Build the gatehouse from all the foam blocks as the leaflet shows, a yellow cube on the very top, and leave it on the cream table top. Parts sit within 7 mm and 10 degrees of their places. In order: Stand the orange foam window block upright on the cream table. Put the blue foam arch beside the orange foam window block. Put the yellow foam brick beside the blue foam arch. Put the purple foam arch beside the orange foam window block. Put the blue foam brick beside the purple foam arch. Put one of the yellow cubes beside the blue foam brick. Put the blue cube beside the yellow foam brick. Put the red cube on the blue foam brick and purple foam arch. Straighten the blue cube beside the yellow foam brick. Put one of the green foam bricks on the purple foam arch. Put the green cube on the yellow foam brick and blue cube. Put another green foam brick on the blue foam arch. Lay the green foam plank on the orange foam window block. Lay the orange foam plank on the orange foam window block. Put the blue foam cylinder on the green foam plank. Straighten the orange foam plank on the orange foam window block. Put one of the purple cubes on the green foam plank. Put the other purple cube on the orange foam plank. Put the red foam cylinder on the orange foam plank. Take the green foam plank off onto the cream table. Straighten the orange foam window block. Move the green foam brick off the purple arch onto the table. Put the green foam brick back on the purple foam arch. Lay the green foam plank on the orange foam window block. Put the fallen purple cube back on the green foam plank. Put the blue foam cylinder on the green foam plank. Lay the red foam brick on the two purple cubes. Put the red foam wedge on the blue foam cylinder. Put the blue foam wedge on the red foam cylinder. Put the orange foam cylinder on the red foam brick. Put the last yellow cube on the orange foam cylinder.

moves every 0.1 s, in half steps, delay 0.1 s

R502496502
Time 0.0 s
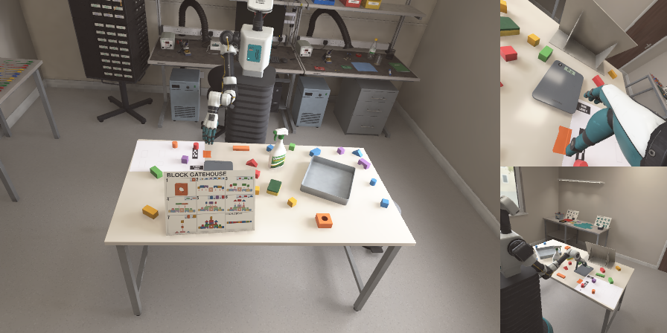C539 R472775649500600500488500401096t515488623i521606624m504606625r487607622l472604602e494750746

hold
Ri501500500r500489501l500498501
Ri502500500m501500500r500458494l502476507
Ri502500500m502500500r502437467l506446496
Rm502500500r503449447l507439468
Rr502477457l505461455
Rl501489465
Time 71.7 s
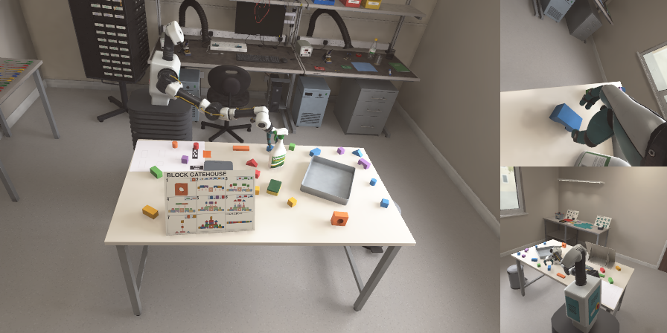C539 R567800673518597482572500569051t515514624i524580625m506580625r490540566l479539560e470758694

R498544504
R496530501
R496514501
hold
hold
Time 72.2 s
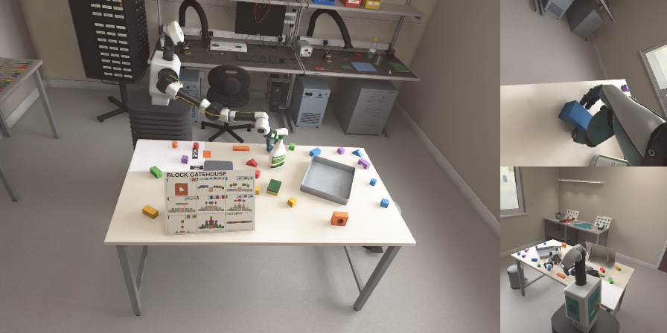C539 R568808673518597481573500569051t515514624i524580625m506580625r490540566l479539560e470758694

hold
Rt500505500i500495500m500495500
hold
Rt500505500i500495500m500495500
Rt500504500i500495500m500495500
Rt500504500i500495500m500495500
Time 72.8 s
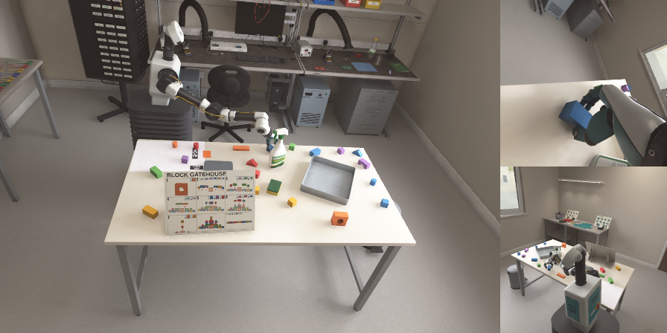C539 R568808673518597481573500569038t515520624i524572625m506572625r490540566l479539560e470758694

Rt500504500i500495500m500495500
Rt500504500i500495500m500495500
Rt500504500i500495500m500495500
Rt500501500i500499500m500499500
Rt500506499i499498499m500499499r500500499l500501499
Rt501511498i499497499m500497498r500500497l500500497
Rt501513497i499495499m500495498
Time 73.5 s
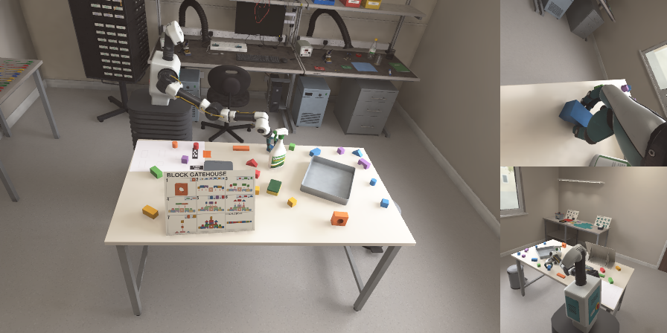C539 R568808673518597481573500569031t515522624i523569625m506569625r490540564l479539558e470758694

R496492501i500494499m500494499r500500497l501500497
R496478501i500493499r500500497l501501497
R494458501m500493498
R494430503r500500497l500500498
R494410503r500500497l500500498
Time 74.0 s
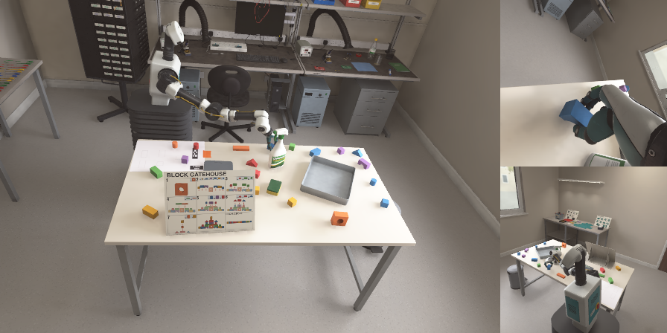C539 R567800673518596481573500569031t515523624i524568626m506568625r490540560l479540554e470759694

R496386501
R496374501m500494498r500501497l500501498
R496368501502498500500
R496372503
R496384501
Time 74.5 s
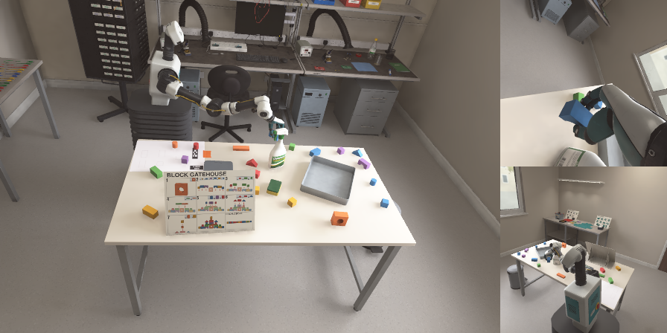C539 R567771673518597482572500569031t515522624i524568626m506568625r490541557l479541552e473747693

R496406503t501512498r500501499l500501499
R496442503
R496474503
Rr499501499
hold
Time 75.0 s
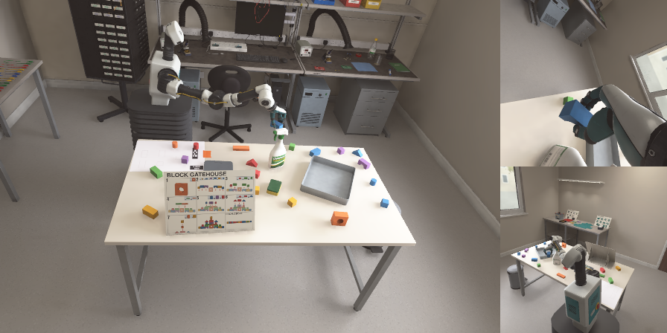C539 R567762673518597482572500569031t515522624i524568626m506568625r490542556l478542551e474738694

hold
B498500500
B491498498
B481496496
B471495494
B461493493
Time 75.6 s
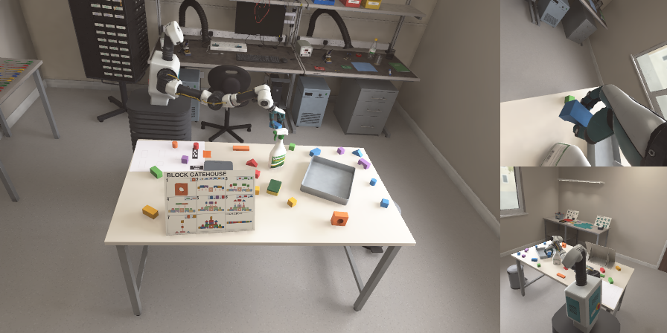C539 R563762671517597481573500569031t515522624i524568626m506568625r490542556l478542551e467739691

B453491491
B446490490
B439490488
B435489488
B431488487
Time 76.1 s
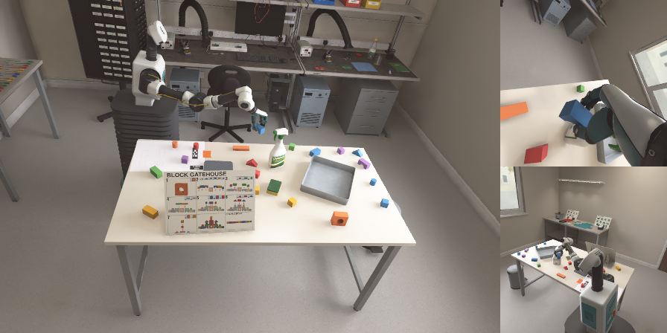C539 R528762657517597481575500566031t515522624i524568626m506568625r490542556l478542551e436739682

B430487486
B429487486
B431488487
B434489488
B438489488
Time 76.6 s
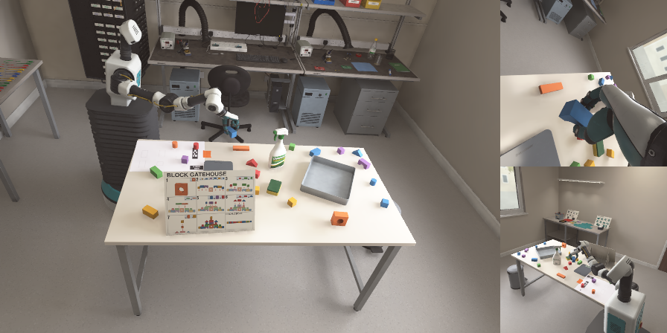C539 R490761643516597480578500562031t515522624i524568626m506568625r490542556l478542551e396738672

B445490489
B451491490
B460493492
B469494494
R500496504 B479496496
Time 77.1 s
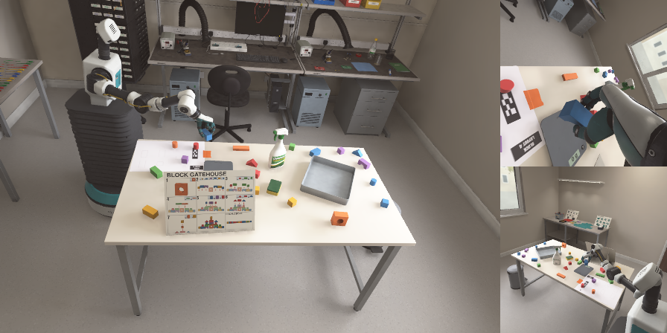C539 R460761634516597480580500560031t515522624i524568626m506568625r490542556l478542551e370738666

B489498498
hold
Rt502512498i499494498r500501500
hold
hold
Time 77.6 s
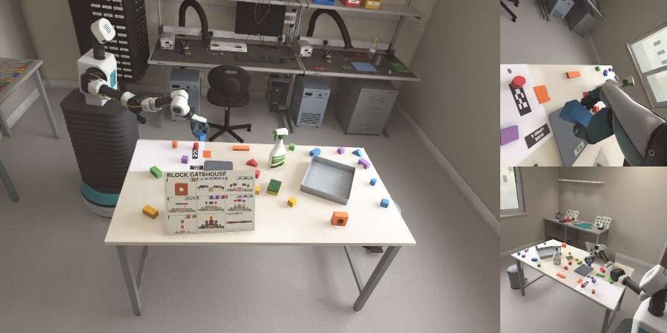C539 R456762633515597479581500559031t516522624i524568625m506568625r490543556l478542551e367738665

hold
hold
hold
hold
hold
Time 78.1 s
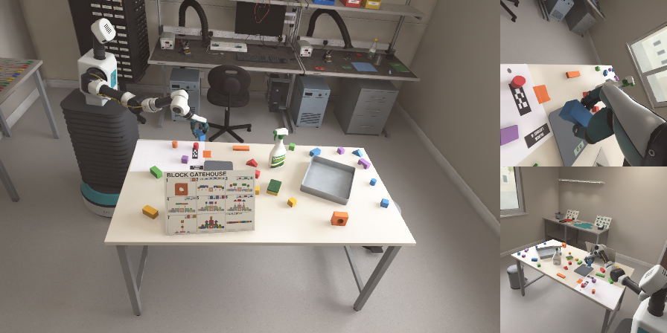C539 R456761632515597479581500559031t516522625i524568625m506568625r490543556l478542551e367739665

hold
hold
hold
B499499501
B498497502
B496495504
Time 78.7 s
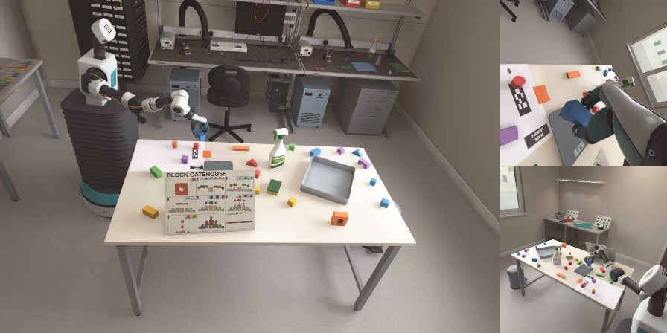C539 R456761633515597479580500559031t516522625i524568625m506568625r490543556l478542551e366739665

B495493505
B494492505
B493491506
B492489508
B491488509
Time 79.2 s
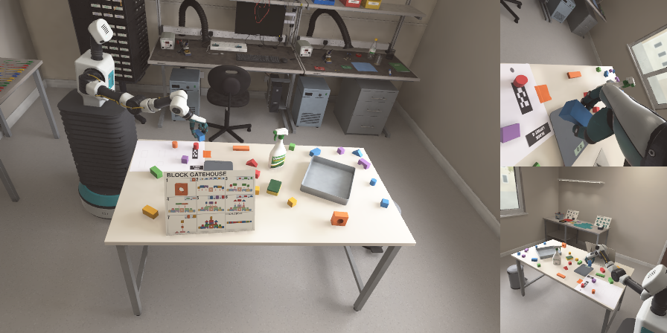C539 R455761632516597480579500561031t516522625i524568625m506568625r490543556l478542551e364739662

B490486510
B489485511
B488483512
B486482513
Rt500512498 B485480515
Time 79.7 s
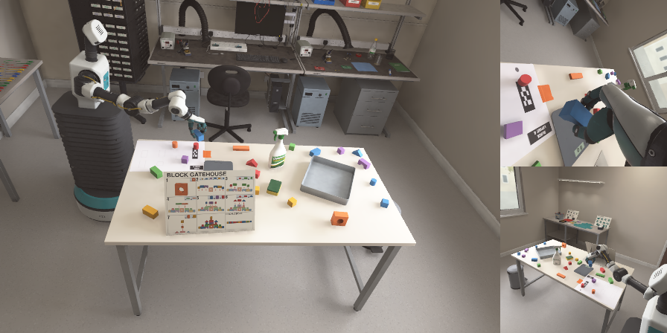C539 R452762632517597481576500565031t516522625i524568625m506568625r490543556l478542551e361739658

B485479516
B484477516
B482476517
B481475518
B481474519
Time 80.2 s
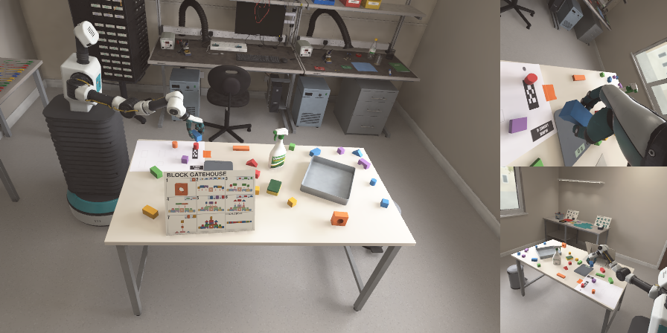C539 R449761631518597482572500569031t516522625i524568625m506568625r490543556l478542551e357739652

B480472520
B479470521
B478469522
B477468523
B476467524
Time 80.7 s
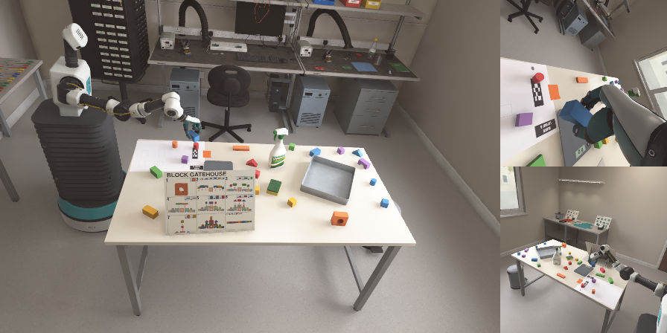C539 R445761629519597483566500575031t516522625i524568625m506568625r490543556l478542551e352738643

B475466524
B474465525
B474463526
B474463527
B473461528
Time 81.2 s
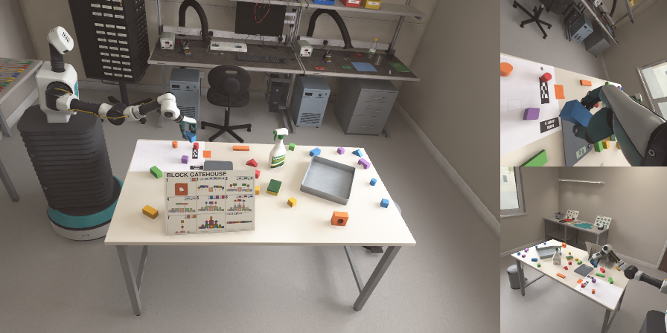C539 R441761627521597485560500580031t516522625i524568625m506568625r490543556l478542551e346738632

B472461528
B471460529
B471459530
B470458530
B470457530
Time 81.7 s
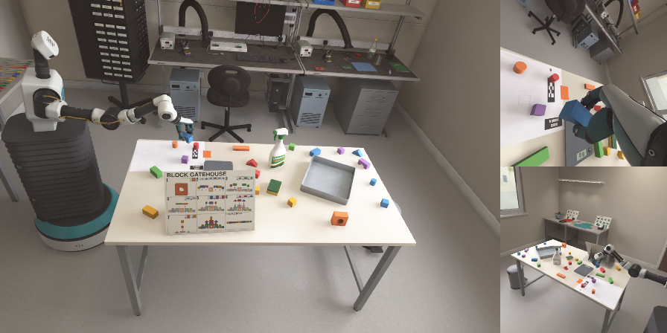C539 R436762624522597487550500587031t516522625i524568625m506568625r490543556l478542551e342738619

B469456531
B468455532
B468456532
B468455532
B468455532
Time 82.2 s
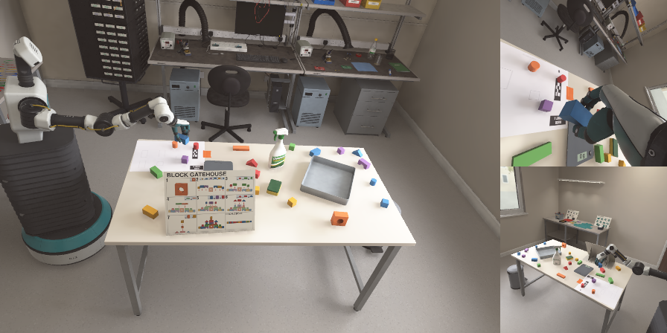C539 R432761620523597490541500591031t516522625i524568625m506568625r490543556l478542551e338738604

B467453533
B467453534
B466452534
B467453534
B467453534
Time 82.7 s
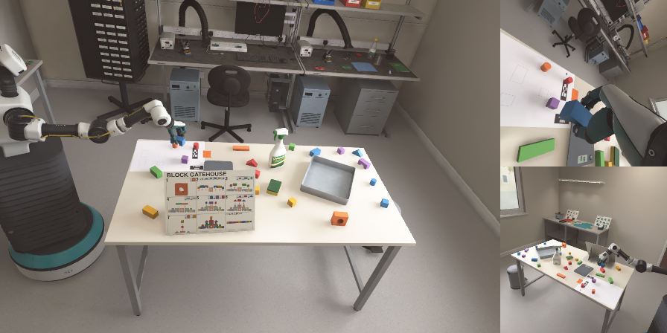C539 R427761615525597493528500596031t516522625i524568625m506568625r490543556l478542551e337738588

Rt500513497i499495499m499495498 B466452534
B466452534
B466452534
B466452534
B466451535
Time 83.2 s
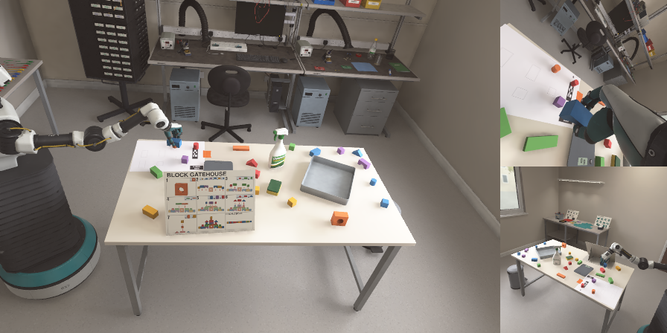C539 R423761611525597496517500599031t515523624i524568625m506568625r490543556l478542551e337738572

B466451535
B466451535
B466452534
B466452534
B466452534
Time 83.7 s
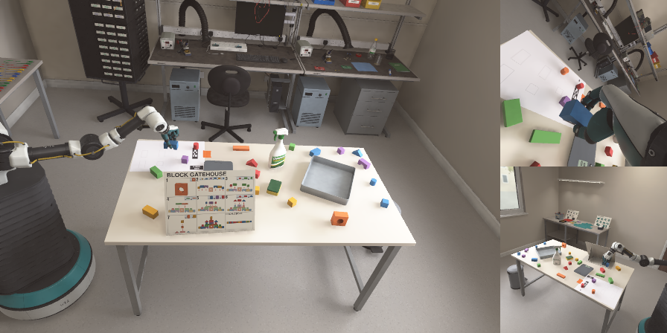C539 R420761605526597499504500600031t515523624i524568625m506568625r490543556l478542551e339738556

B467453534
B467453533
B467454533
B467454533
B467454533
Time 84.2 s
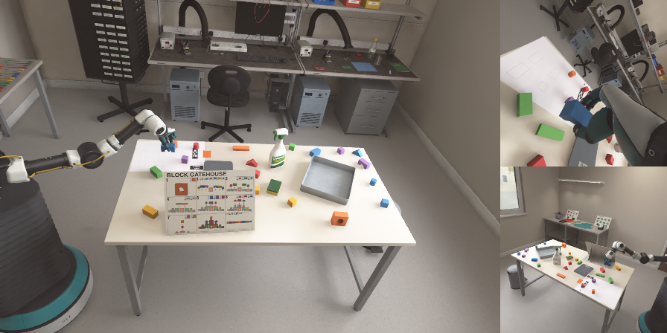C539 R417761599526597502491500600031t515523624i524568625m506568625r490543556l478542551e343738541

B468454532
B469455532
B470457531
B469457531
B470457531
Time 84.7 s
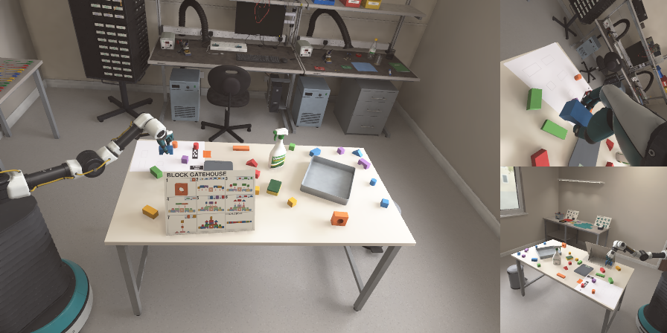C539 R416762593525597505480500598031t515523624i524568625m506568625r490543556l478542551e348738527

B470458530
B471460528
B472461528
B473461528
B473462527
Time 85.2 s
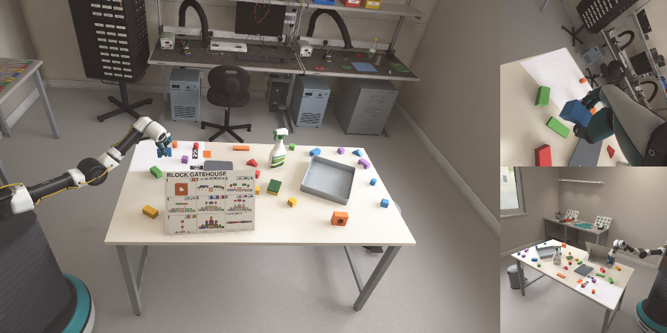C539 R415761588524597508470500595031t515523624i524568625m506568625r490543556l478542551e355738515

B473463526
B474464526
B475465525
B476466524
B477468524
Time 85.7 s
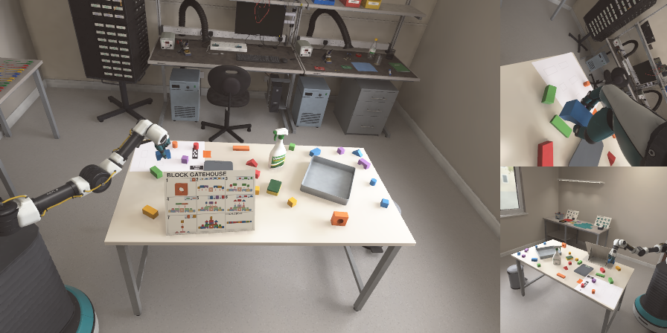C539 R415762583524597510462500592031t515523624i524568625m506568625r490543556l478542551e362738504

B478469523
B478470522
B479471520
B480473519
B481474519
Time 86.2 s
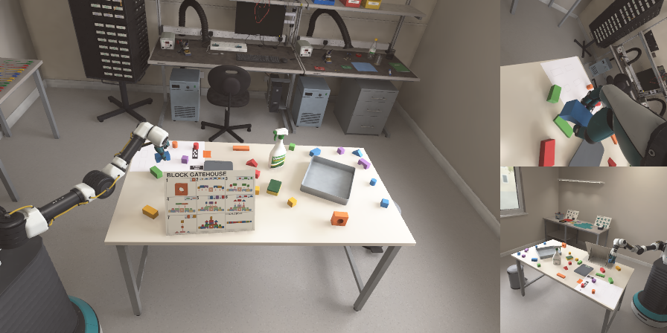C539 R415761579523597512455500589031t515523624i524568625m506568625r490543556l478542551e368738496

B482475518
B483477517
B484479516
B485479515
B486480514
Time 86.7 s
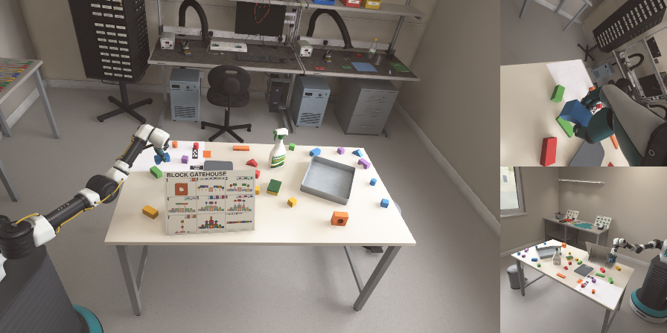C539 R415761576522597513449500586031t515523624i524568625m506568625r490543556l478542551e373738491

B487482512
B488484511
B489486511
B491487510
B492489508
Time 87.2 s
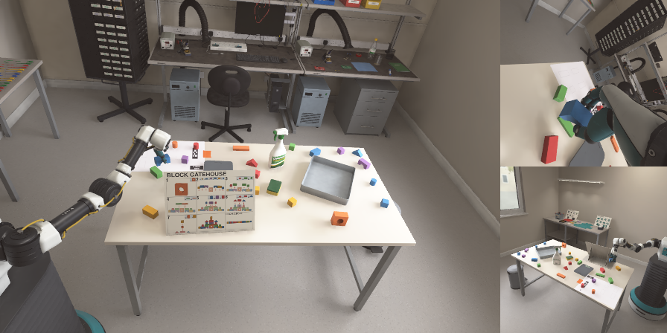C539 R415761574521597514446500584031t515523624i524568625m506568625r490543556l478542551e377739487

B493490507
B493491506
B495493505
B496495504
B497496503
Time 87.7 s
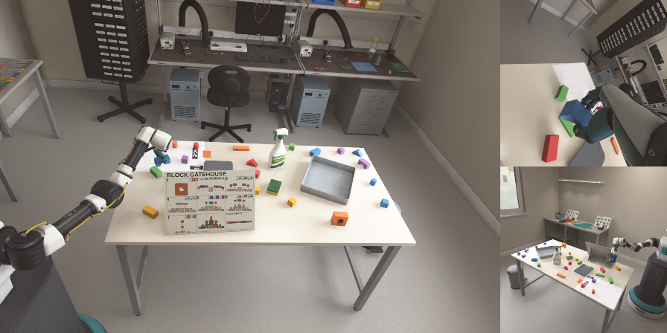C539 R416761573521597514444500583031t515523624i524568625m506568625r490543556l478542551e379739485

hold
hold
hold
hold
hold
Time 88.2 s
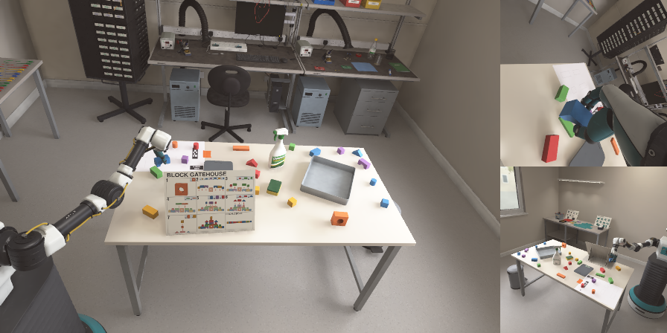C539 R415761573521597514444500583031t515523624i524568625m506568625r490543556l478542551e379738485

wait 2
B500497500
B501492500
B502486499
B503482499
B504477499
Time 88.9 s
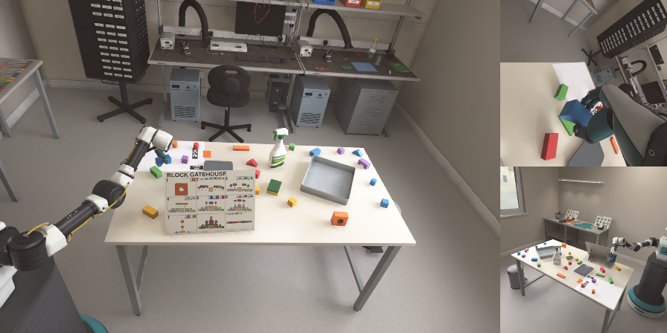C539 R419761572521597514444500583031t515523624i524568625m506568625r490543556l478542551e385738484

B504472499
B505467498
B506462498
B506458497
B506454497
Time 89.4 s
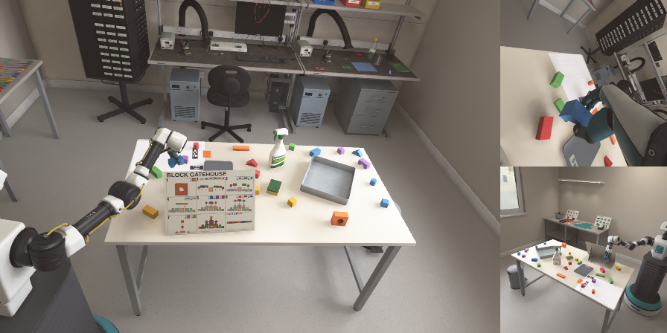C539 R437761572521597514445500583031t515523624i524568625m506568625r490543556l478542551e403738485

B507450497
B508446498
B509444497
B509441497
B509438497
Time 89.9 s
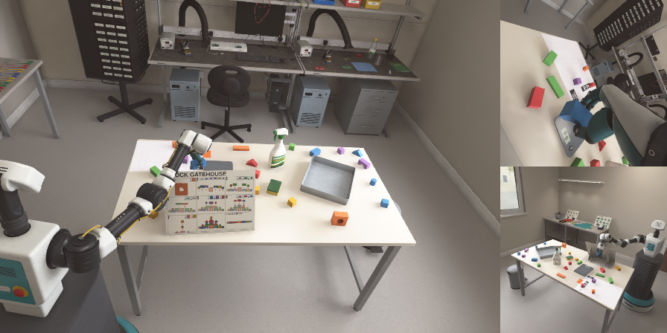C539 R467762571521597514445500584031t515523624i524568625m506568625r490543556l478542551e432738484

B510435497
B510433496
B510431496
B510430496
B510429496
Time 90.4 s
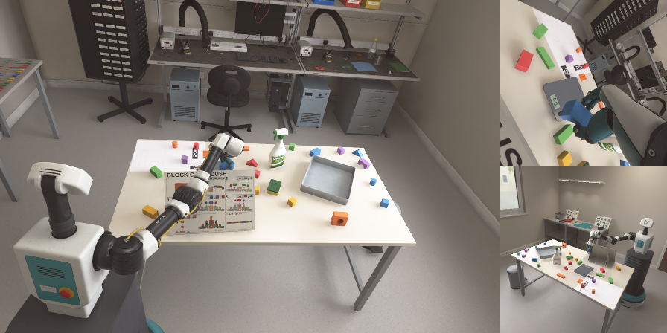C539 R508761570522597514447500585031t515523624i524568625m506568625r490543556l478542551e469738483

B510429496
B511428496
B511429496
B511429497
B510430497
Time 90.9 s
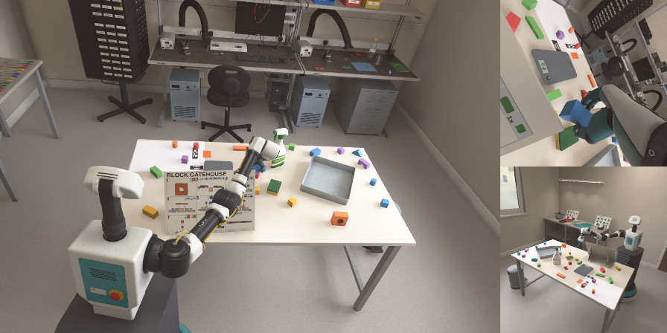C539 R544762568522597513448500585031t515523624i524568625m506568625r490543556l478542551e508739482

B510432496
B510433496
B510435497
B509437497
B509440497
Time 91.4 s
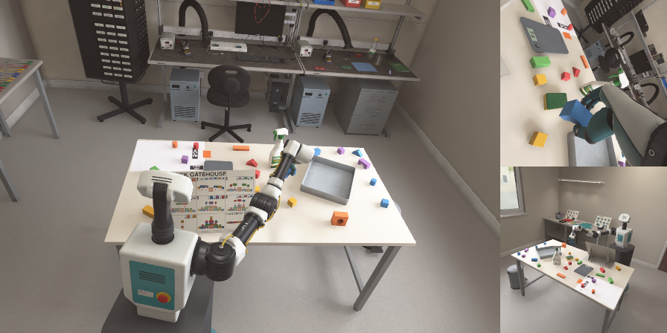C539 R581762566522597513449500586031t515523624i524568625m506568625r490543556l478542551e543739480

B508443497
B508447497
B507451497
B507454497
R496496496 B506458498
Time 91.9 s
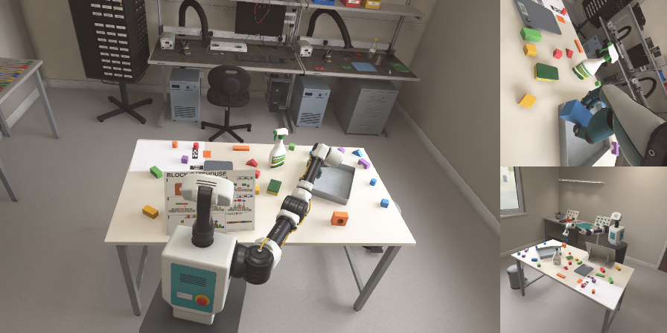C539 R614762564522597513450500586031t515523624i524568625m506568625r490543556l478542551e571739478

B506462498
B505467498
B504472498
B503477499
B503482499
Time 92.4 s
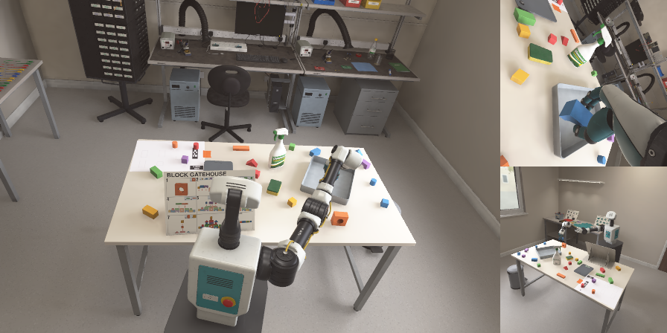C539 R630761562522597513450500587031t515523624i524568625m506568625r490543556l478542551e589739477

B502487500
B501492500
hold
hold
hold
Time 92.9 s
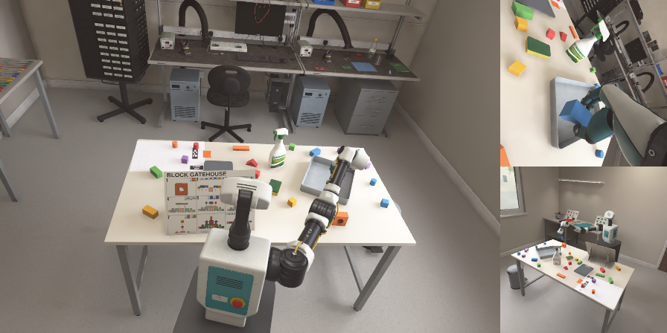C539 R635761562522597513450500587031t515523624i524568625m506568625r490543556l478542551e593739477

hold
hold
R516510480500508500500
R532524464500516500500
R553542443500526500500
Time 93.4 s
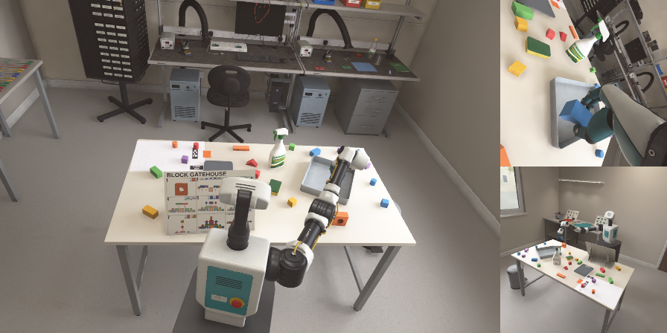C539 R637763560523597512453500588031t515523624i524568625m506568625r490543556l478542551e594743475

R563548436500530500500
R570554427500534500500
R572554427500534500500
R570552431500532500500
R563548438500530500500
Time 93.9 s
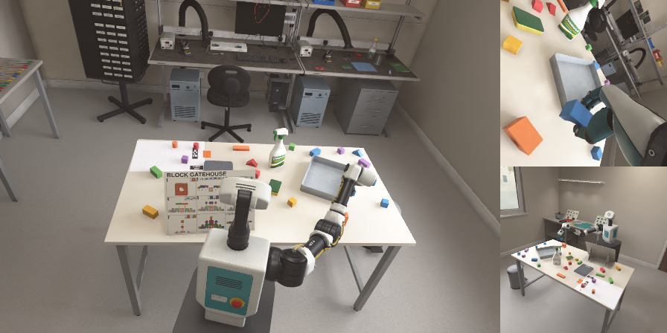C539 R655777543525597505479500598031t515523624i524568625m506568625r490543556l478542551e604761461

R550540447500524500500
R537528459500518498500
R519514477500510498500
R507502489
hold
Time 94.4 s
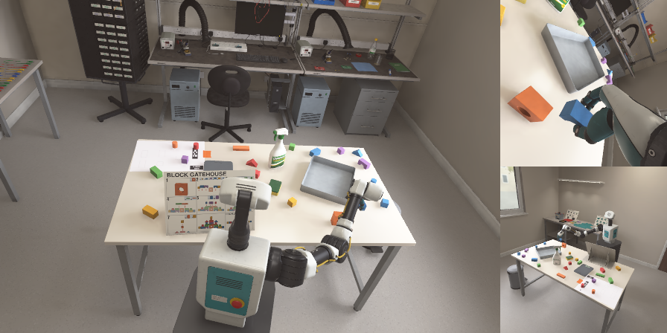C539 R663783535526597502492500600031t515523624i524568625m506568625r490543556l478542551e608767454

hold
hold
R499520492500504500500
R502544488500508500500
R505570479500512500500
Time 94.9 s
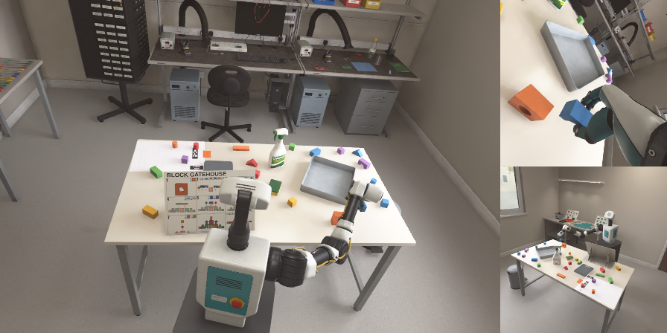C539 R664789533526597501496500600031t515523624i524568625m506568625r490543556l478542551e608769452

R509578479500512500500
R507574479500510500500
R504560485500508500500
R501544490
R497534494
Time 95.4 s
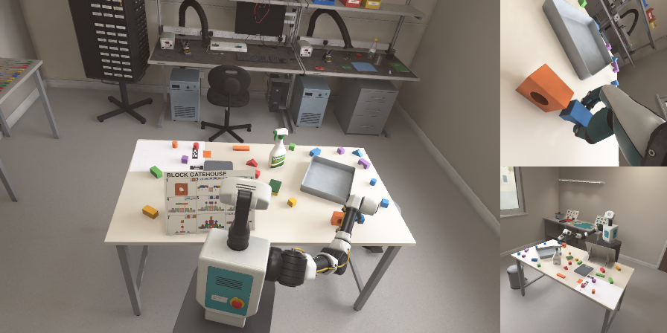C539 R665805530526597499502500600031t515523624i524568625m506568625r490543556l478542551e607776445

R498522496
R498516498t500512497m500495499
R498506498
hold
hold
